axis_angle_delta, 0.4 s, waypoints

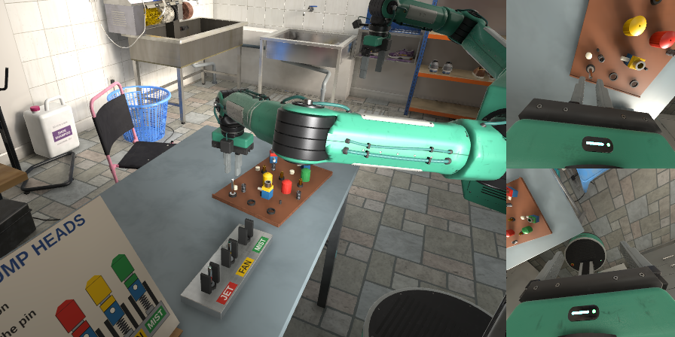R 549 -171 317, 0 0 -100, 0 -100 0, 110. L 676 382 99, 0 -1 -100, -96 -28 0, 22. Camera 30 1045 642, 56 -66 -50, -75 -66 3

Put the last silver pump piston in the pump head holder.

right position: 0.0 0.0 0.0; rotation: 0.66 -0.72 -0.22 0.1
left position: 0.0 0.1 -4.3; rotation: 0.00 -0.94 -0.35 0.2
